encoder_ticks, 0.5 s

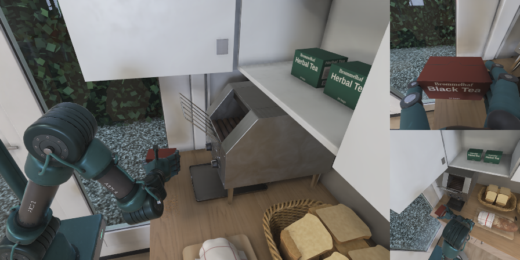R joints 9 29 132 -72 8 17, 443 249 1010, 11 93 -34, 99 -11 0, 126, tips 0 -77 143, 35 67 147, 12 72 147, -12 67 147, -35 67 147. Camera 497 -466 1606, 11 83 -54, 99 -16 -5
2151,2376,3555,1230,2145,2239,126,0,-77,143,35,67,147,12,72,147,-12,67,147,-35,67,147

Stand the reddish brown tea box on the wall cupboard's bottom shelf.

2261,2283,3579,1234,2125,2323,113,0,-69,147,35,66,148,12,64,149,-12,62,149,-35,65,148
